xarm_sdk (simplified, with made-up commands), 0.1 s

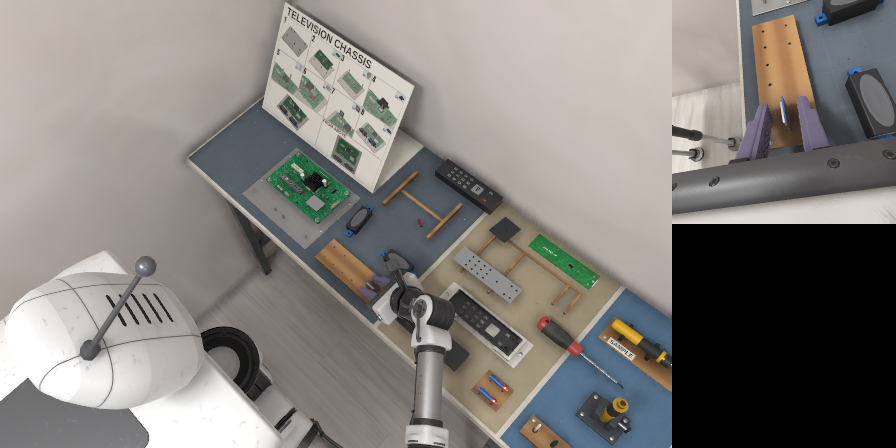R 592 16 34, 1 77 -64, 100 -1 0, 28. Base. Camera 245 -395 1282, 28 41 -87, 70 -71 -10
arm.set_servo_cartesian([591.8, 15.7, 34.3, 180.0, -50.5, 89.5])
arm.set_gripper_position(219)
base.move(0.0, 0.0, 0.0)

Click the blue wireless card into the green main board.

arm.set_servo_cartesian([591.7, 15.8, 34.5, 180.0, -50.4, 89.5])
arm.set_gripper_position(2)
